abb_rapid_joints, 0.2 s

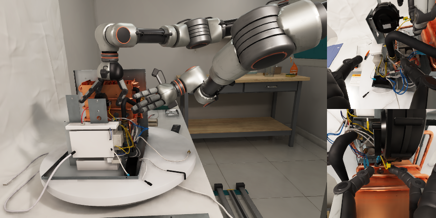R joints 79 7 -77 41 70 -89 36, 778 -183 299, 5 -4 -100, 100 -4 5, 26, tips 0 -23 145, 23 101 130, 0 21 147, -23 103 129. L joints 75 -9 -119 75 16 -87 -172, 686 -103 288, 91 16 -38, 1 -93 -36, 74, tips 0 47 145, 23 -103 129, 0 -45 147, -23 -102 130. Torso joints 842. Base. Camera 662 613 475, -9 -96 -26, -99 10 -3
T_ROB_R: MoveAbsJ [79.3,6.8,-76.6,41.4,70.3,-89.0,35.8], vmax, fine, tool0;
T_ROB_R: g_MoveTo 26.0;
T_ROB_R: Set_thumb [0.0,-22.7,145.2];
T_ROB_R: Set_index [23.0,101.5,130.3];
T_ROB_R: Set_middle [0.0,21.0,146.6];
T_ROB_R: Set_ring [-23.0,102.8,129.1];
T_ROB_L: MoveAbsJ [75.2,-9.2,-119.5,74.9,16.0,-87.4,-172.4], vmax, fine, tool0;
T_ROB_L: g_MoveTo 73.6;
T_ROB_L: Set_thumb [0.0,46.7,145.1];
T_ROB_L: Set_index [23.0,-102.6,128.8];
T_ROB_L: Set_middle [0.0,-44.6,146.6];
T_ROB_L: Set_ring [-23.0,-101.6,130.2];
Set_torso [842.2];
Set_base [0.0,0.0,0.0];

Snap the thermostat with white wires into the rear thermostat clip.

T_ROB_R: MoveAbsJ [79.4,6.8,-76.6,41.3,70.3,-89.1,35.8], vmax, fine, tool0;
T_ROB_R: g_MoveTo 25.8;
T_ROB_R: Set_thumb [0.0,-22.9,145.2];
T_ROB_R: Set_index [23.0,103.9,127.9];
T_ROB_R: Set_middle [0.0,20.9,146.8];
T_ROB_R: Set_ring [-23.0,102.8,128.6];
T_ROB_L: MoveAbsJ [76.0,-9.1,-120.0,74.4,17.1,-86.3,-172.9], vmax, fine, tool0;
T_ROB_L: g_MoveTo 82.6;
T_ROB_L: Set_thumb [0.0,52.1,145.1];
T_ROB_L: Set_index [23.0,-102.6,128.7];
T_ROB_L: Set_middle [0.0,-49.0,146.6];
T_ROB_L: Set_ring [-23.0,-103.1,129.2];
Set_torso [841.3];
Set_base [-0.1,0.0,0.0];
